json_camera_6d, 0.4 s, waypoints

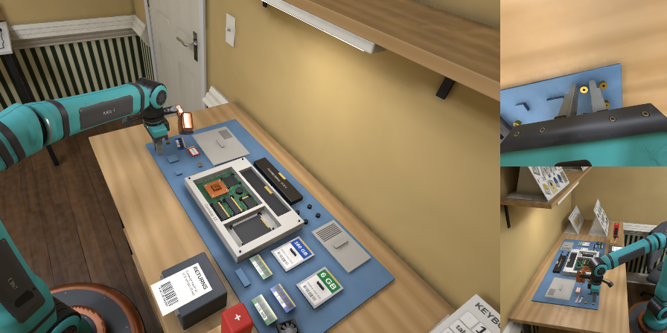R -329 -61 1101, -8 74 67, -54 -60 59, 22. Base. Camera 743, 8 -74 -67
{"arm": {"position": [-0.329, -0.061, 1.101], "rotation": [-0.839, 0.312, -0.445, -0.537, -0.599, 0.594], "gripper": 0.022}, "base": [0.000, 0.000, 0.000]}

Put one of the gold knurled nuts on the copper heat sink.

{"arm": {"position": [-0.329, -0.061, 1.101], "rotation": [-0.839, 0.312, -0.445, -0.537, -0.599, 0.594], "gripper": 0.009}, "base": [0.000, 0.000, 0.000]}
